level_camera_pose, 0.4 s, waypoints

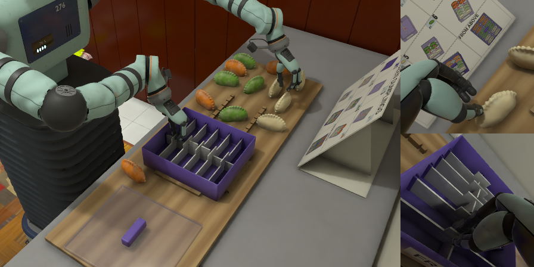R -56 773 821, -4 100 3, 77 5 -64, 1, tips 12 30 105, 18 41 105, 3 44 105. L 269 740 1009, 0 100 0, -76 0 65, 14, tips 13 -26 105, 18 -53 105, 3 -52 106. Base. Camera 842, 1 68 73, 100 -1 0
R486693455496600503577505436001t500500500i500500500m500500500 L567685502500600500424500565014t500500500i500500500m500500500 B500500500

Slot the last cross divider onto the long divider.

R486693455497600502577504436007t500495500i500507501m500506500 L567685502500600500423500564014i500499500 B501499499
